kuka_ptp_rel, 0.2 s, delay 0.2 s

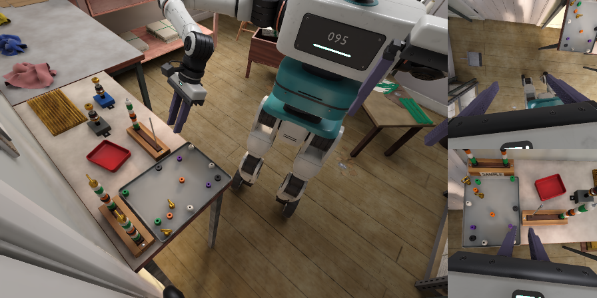R joints 87 75 -92 130 -116 83 81, 427 -339 134, 35 -15 -93, -40 -92 0, 31. L joints 131 38 -94 100 126 -104 66, 380 159 393, 0 0 -100, 0 -100 0, 128. Torso joints 393. Base. Camera 802 9 667, -56 -25 -79, -49 87 8

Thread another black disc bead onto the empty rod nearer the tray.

R: PTP_REL {A1 -2.40, A2 -8.07, A3 -0.50, A4 -0.89, A5 -2.91, A6 1.50, A7 4.99}
